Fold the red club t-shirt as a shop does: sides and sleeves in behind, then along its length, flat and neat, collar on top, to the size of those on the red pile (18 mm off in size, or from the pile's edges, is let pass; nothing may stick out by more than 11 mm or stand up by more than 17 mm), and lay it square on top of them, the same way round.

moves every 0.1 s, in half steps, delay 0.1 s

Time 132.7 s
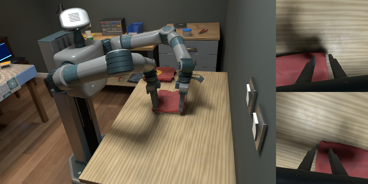C531 R508684512509599494523504597044e472579446 L543684503489599499478496403047e537599587

R498522499497500501500 L497522501496500499500
R498520499497500501503 L497520501
R498518499497500501503 L497518501497500501500
R497514501497500501500 L497514501497500501500
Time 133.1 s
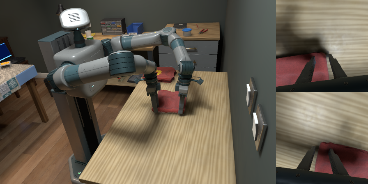C531 R508688512509599492523506597047e473582447 L543688503489599497478494403047e537601588

R497510501 L497510501
hold
hold
hold
hold
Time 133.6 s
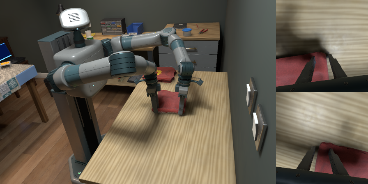C531 R508689512509599492523506597047e474583448 L543689503489599496478493403046e537602588

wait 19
R499502502 L499502502
R498502503497500501495 L499502504500500500496
R499502504
R498502506500500500493 L500504507499500502495
R498502506500500500500 L500504507
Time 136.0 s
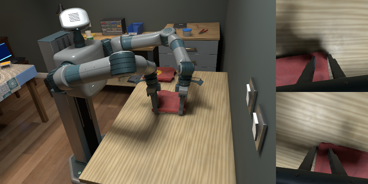C531 R508689512509599491522507597038e475583448 L543689504489599496478494403038e537602588

R498502506500500500496 L498502506500500500495
R500502507 L498502506500500500500
R498502506500500500494 L498502506500500500496
R498502506 L500504507
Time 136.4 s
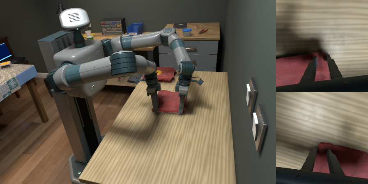C531 R509689513509599491522507597028e475583449 L543689505488599496478494403030e538602589

R498504506500500500497 L500504507500500500495
R500504507 L500504507
R500504507500500500494 L500504507500500500496
L500504507
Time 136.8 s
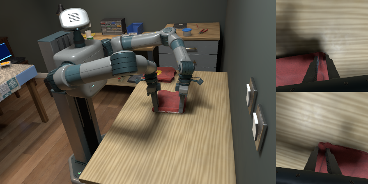C531 R509689514509599491523506597021e475583450 L543689506488599496478493403022e538602590

R498504506499500502497 L500504507500500500494
R498504506e505500511 L499504509
R500504507500500500493 L501506510500500500495
R500504507500500500500 L501506510
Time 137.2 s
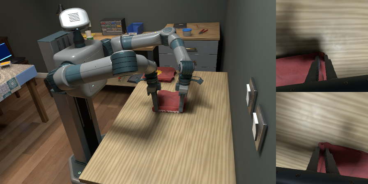C531 R509690515509599491523507597014e476583451 L543689506488599496478493403014e538602591

R498504506
L500504507
hold
R499504504500500500496 L501504506501500498496
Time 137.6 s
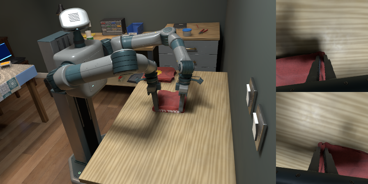C531 R509690515509599491523507597013e476582452 L543689507488599495478493403014e538603592

L499504504501500498504
R499504502500500500494 L501506503501500498490
R497504501500500500495 L499506502500500500495
hold
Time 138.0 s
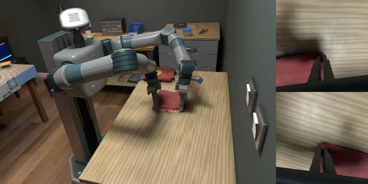C531 R509689516509599491523507597008e477582453 L544689507488599495478492403008e538602592

hold
hold
L501506503503500499500
hold
hold
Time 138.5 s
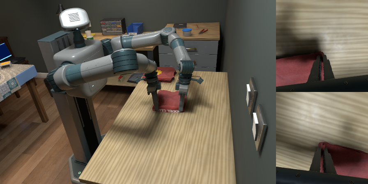C531 R509689516509599491523507597008e477582453 L544689507488599495477492403009e538603593

hold
R497492501 L499494504
R498480503 L499480504e497484501
R499466504 L500468507500500500500
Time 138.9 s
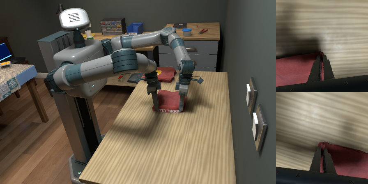C531 R509689516509599491523507597008e476582453 L544689508488599495477493403009e538602592

R498456506 L500456507
R497448508499500502500 L499448509
R497444508 L499442509498500499500
R501442510497500501500 L499440509
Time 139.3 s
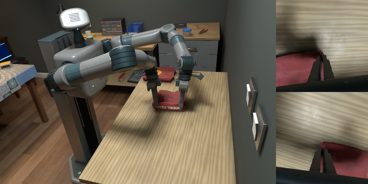C531 R510683517509599490523507597008e475579453 L544683509488599495477492403008e538598594

R501438513 L499438512497498501500
R500434514497500501500 L499434512
R500432514 L500432514497500501500
R501430517497500501500 L502428516
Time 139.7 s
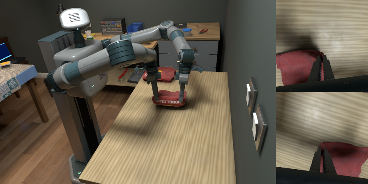C531 R510673519508599489523509597008e473573454 L544673510488599494478491403008e537594597

R501428517 L502426518497500501500
R503426521497500501500e487460523 L503426521
R502424523 L503424524
R502424526497500501500 L502424526
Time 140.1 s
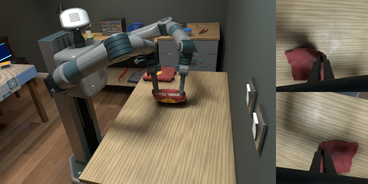C531 R511662522508599488523510597008e472567457 L545662513488599492478490403008e536588601

R502424526497500501500 L502422526497500501500
R503426528497500501500 L504424527
R503426528497500501500 L503426528497500501500e488466528
R503428531497500501500 L503428531
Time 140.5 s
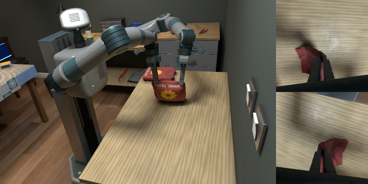C531 R512650526508599487522511597008e470561461 L546650518487599491478488403008e535583606

R503430531497500501500 L505430532497500501500
R503432531497500501500 L504432534
R504434534497500501500 L505434532497500501500
R504438534497500501500 L504438534
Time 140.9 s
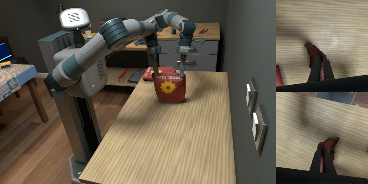C531 R513640531507599485522513597008e469556467 L547640523487599490478487403008e533578611

R504440534497500501500 L502442533
R504446534 L504444534497500501500
R505448532497500501500 L504448534
R505454532 L505452532
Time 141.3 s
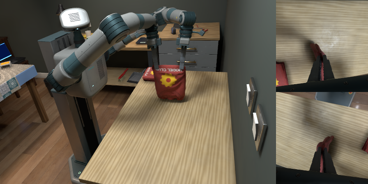C531 R514631536507598484522514596008e468553473 L548631528487598488478485404008e531575616

R503456531 L503456531
R502462530498500499500 L504460529
R503464528 L503464528497500501500
R504468527497500501500 L502468526
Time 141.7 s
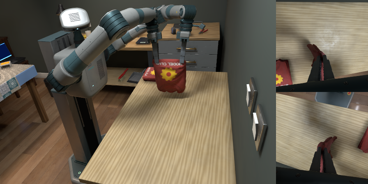C531 R515624541507598483522515596008e468550479 L550624533486598487478485404008e530573620

R502472526497500501500 L501472527
R501476524 L502474526
R502478523 L502478523
R501480520498500499500 L502480518
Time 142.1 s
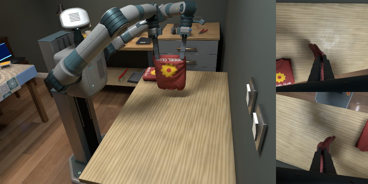C531 R516620546506598482522517596008e468549484 L551620537486598486478483404008e529572623

R501482517 L501484517
R499488512 L499488512
L498492506
hold
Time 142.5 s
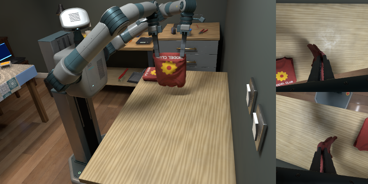C531 R517618548507598481522517596008e468549488 L551618540486598486478483404008e528571625

hold
hold
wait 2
R495498497
hold
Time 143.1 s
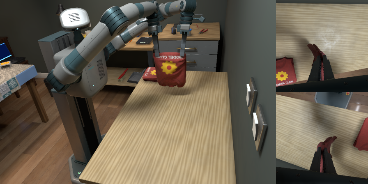C531 R517618548507598481522517596008e468549488 L551618540486598486478483404008e528571625

L498498499498500499500
hold
hold
hold
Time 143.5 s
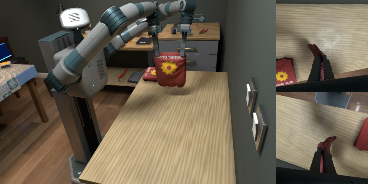C531 R517618548507598481522517596008e468548488 L551618540486598486478483404008e528571626

hold
R497498498497496501500 L498498503499494502500
R497498498497492501500 L499498509497490501500
R498498496496486502500 L500498514494484501500
R499498497494484501500 L501496517494482501500
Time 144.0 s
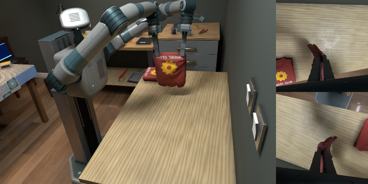C531 R517618548507598480520518596008e468549488 L552618541486598485480482404008e528572627

R498498496494480501500 L501496520494480501500
R498498496493480500500 L501496520494480501500
R499498494493478500500 L502498523493478500500e490502537
R501498496493476500500 L501498524493476500500
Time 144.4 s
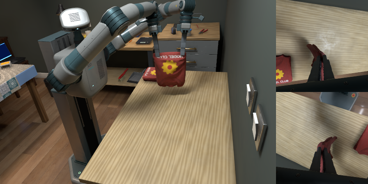C531 R517618548508597478511521597008e468549489 L552618544487597480490479403008e527572632

R501496496493474500500 L501498527493474500500
R502498494493474500500 L501498527493474500500
R503498495491472499500 L501498527493472500500
R504498493491472499500 L500496529492472497500
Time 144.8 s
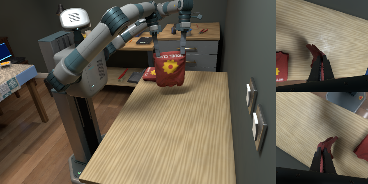C531 R517618547511596476498525597008e468549489 L553618548490596475502475403008e525573639

R504498493491470499500 L499496531492470497500
R504498493491468499500 L498496532491468499500
R506498494492468497500 L498498532491468499500
R509498494491468496500 L498498532489468498500
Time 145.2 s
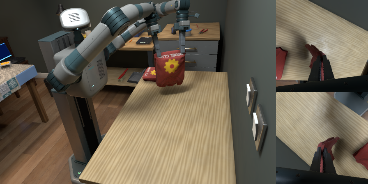C531 R519618546515595473483529594008e468549489 L553618553495595470517471406008e522574648

R509498494491466496500 L497498534491466496500
R511498495491466496500 L496498536491466496500
R511498495491464496500 L494498534491466496500
R512498496491464496500 L494496534491466496500
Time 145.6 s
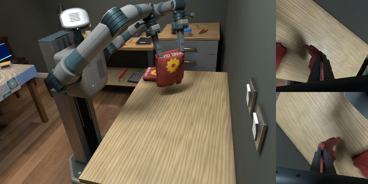C531 R521618546522593472467534588008e468549488 L554618558502593464533466412008e518576657

R512498496492464494500 L492496533492464494500
R514498497492466494500 L492498533492464494500
R515498496492466494500 L491498532492464494500
R517496497492466494500e499500487 L489498531492466494500e470508542
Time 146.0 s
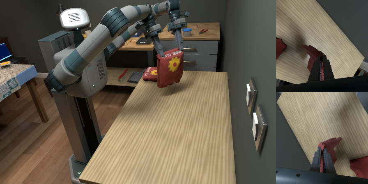C531 R523618545529591472452539578008e468550486 L553618564512591461548461422008e514578665

R517498497493466493500 L489498531493466496500
R517496499493466493500 L488496528494466494500
R516498501493466493500 L488496528494466494500
R517498499493466493500 L487496527493468493500
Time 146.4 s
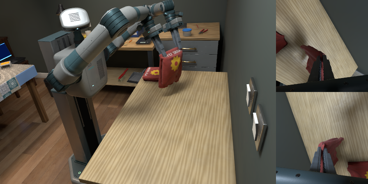C531 R526618545537589475440544566008e468550483 L552618569522589460561456434008e509580672

R517498499494468491500 L488498528494468494500
R516498501496470492500 L488498526496470492500
R516496501496470492500 L487498523496470492500
R515498503496472492500 L487498520496472492500
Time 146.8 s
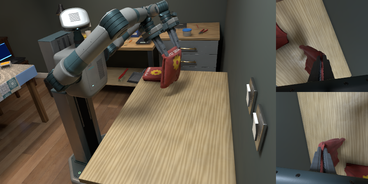C531 R529618545545587479431549553008e468550480 L551618573532587462569451447008e506581677

R516498501496472492500 L487498520497472493500
R517498504497474493500 L488498518497474493500
R515498503497476493500 L489498517497476493500
R515498503497476493500 L488496514497476493500
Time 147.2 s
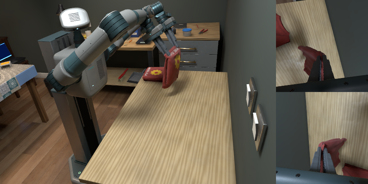C531 R532618545551585484426553541008e468552477 L549618577541585466575448459008e504582679

R512498503497478493500 L488496514497478493500
R512498503497480493500 L488496514499480494500
R509498504499482494500 L489498512498482496500e492494504
R509498501498484496500 L491498511498484496500
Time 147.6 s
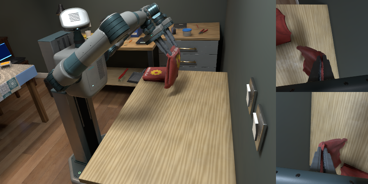C531 R535618546555583489423556531008e468553474 L548618579548583470577444469008e502582680

R506498502499488497500 L493498507499488497500
hold
hold
hold
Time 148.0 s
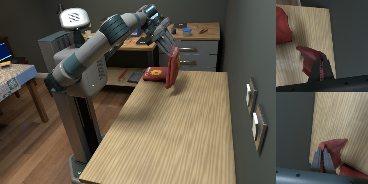C531 R536618547557582493422557525008e469554472 L547618581551582473578443475008e501581681

hold
hold
hold
L495496497
hold
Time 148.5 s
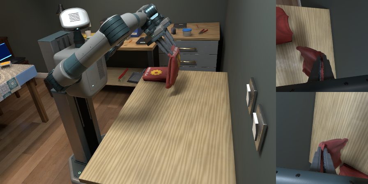C531 R537618547558581493422557525008e469554472 L547618581551582473578443475008e502580681

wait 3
L497498498
R498498496 L498498496
R497498493 L499498494 B499501501
R498498492 L500498493 B498502501
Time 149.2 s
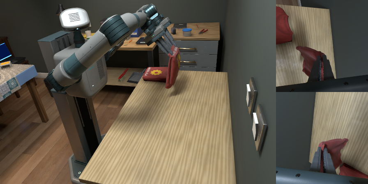C531 R537618547558581493422557525008e469554472 L547618580551582473578443475008e502580680

R498498492 L501498491 B498502501
R501496488 L501496488 B497502501
R501498484 L501496484 B497503502
R502498479500502500500 L502496482 B496504502
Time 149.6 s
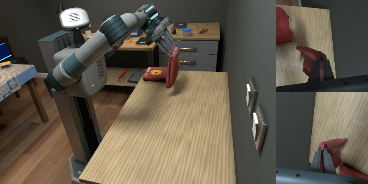C531 R536618547558581493422557525008e468554472 L547618581551582473578443475008e502579681

R502498479 L503498481498502499500 B496504502
R504498479 L504498479 B495504502
R504496476 L505498474 B495505503
R503498473498502499500 L507496471 B494506503
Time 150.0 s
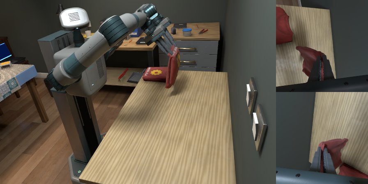C531 R536618547557582493422557525008e468555472 L547618581551581473578443476008e501578682

R506498470 L507498471500502500500 B494506503
R507498468 L508498469 B493506503
R506496466500502500500 L509498465 B493506504
R507498464 L510496463 B492507504
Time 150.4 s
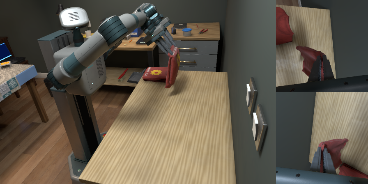C531 R536618548558581493422558525008e466555473 L547618582551582473578443475008e501576682

R508498462500502500500 L511496462500502500500 B492508504
R509498461 L512496460e519480467 B492508504
R510498459500502500500 L513498458 B491508505
R511498454 L514498454498502499500 B490509505
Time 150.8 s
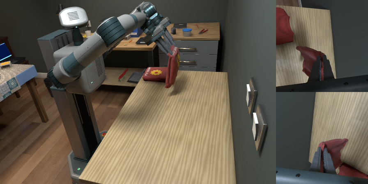C531 R536618548558581493422557525008e465556474 L547617582551582473578443476008e501574683

R509496453500502500500 L512498453 B490509505
R509496453498502499500 L512496453498504499500 B490509505
R512498450498504499500 L514496450 B490509505
R513498448e489506469 L515498448 B490510505
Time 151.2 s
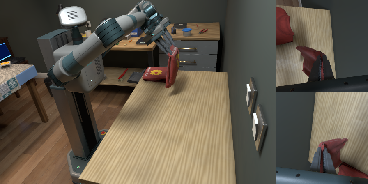C531 R536617549557582493422557524008e462557475 L546617582551582473578443476008e500571684

R513498448500504500500e488506468 L517498446501502498500 B489510506
R514498447 L517498446 B489511506
R511496447 L517496446501504498500e524482449 B488511506
R513496444500502500500 L518496445e524484449 B488511506
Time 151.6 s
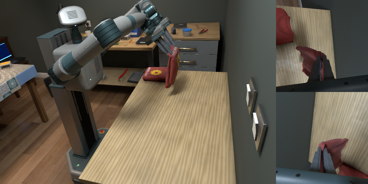C531 R536618549557582493422557524008e459558477 L546618583551582473578443476008e499568684

R514498442500504500500 L519498443498504499500e524486449 B488511506
R514498440 L518498440 B488511506
R515500441498504499500 L519498438498502499500 B487511506
R514498440 L518498440500504500500 B487512506
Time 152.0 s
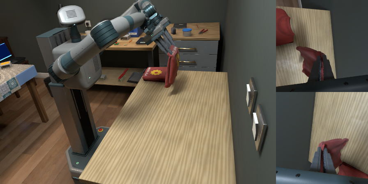C531 R536617549557582493422557524008e456560479 L546618583551582473578443476008e497566684

R514496440498504499500 L518496437 B488512506
R517496439 L519496438 B488512507
R518498437500504500500 L520498437498502499500 B487512507
R516498436 L520498437498504499500 B486512507
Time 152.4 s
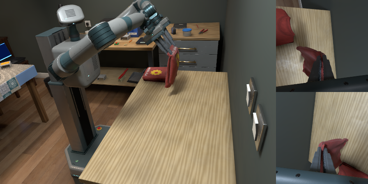C531 R536617549558581493422557524008e452561481 L546618583551582474578443476008e496564684

R515496438500504500500 L518496437 B487512507
R515498438 L519496436498504499500e519494438 B487512507
R518500437500504500500 L522498435 B487512506
R518500437 L522500435500504500500 B487512506
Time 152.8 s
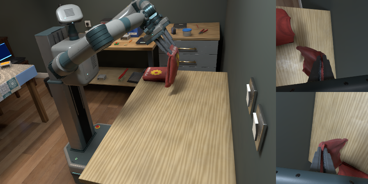C531 R536617550557582493422557524008e449564484 L546617583551582473578443476008e494564685

R515496438499504497500 L520496437 B487512507
R515498438 L519496438 B487512507
R515498441498504499500 L519496438499504497500 B487512506
R517498439500504500500e487510472 L519496438 B487512506
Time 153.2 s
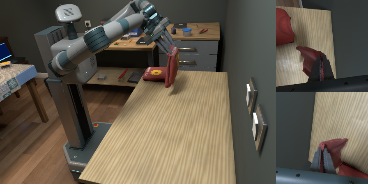C531 R536618550558581493422558524008e445566487 L546618583551582474579443476008e491563684

R517498439 L521498440498504499500 B487512507
R515496441500504500500 L520498441 B487512507
R514496442 L520498441498502499500 B488512506
R514498442 L520498441500504500500 B488511506
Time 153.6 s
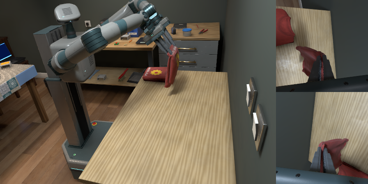C531 R536618550558581493422557524008e441567490 L546617584551582473579443476008e488563684

R514498442500504500500 L520498441 B488511506
R515500445 L519498443 B488511506
R514496447 L517496446499502497500 B488511506
R514498450498502499500 L515498448498502499500 B489510506
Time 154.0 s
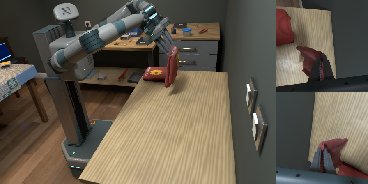C531 R535618549557582494422557524008e437569493 L546618583551582474579443476008e485564682

R514498450498502499500 L517498449498504499500 B489510505
R514498450498504499500 L517498449 B489510505
R514498450 L517498449 B490510505
R511496454 L514496454499502497500 B490509505
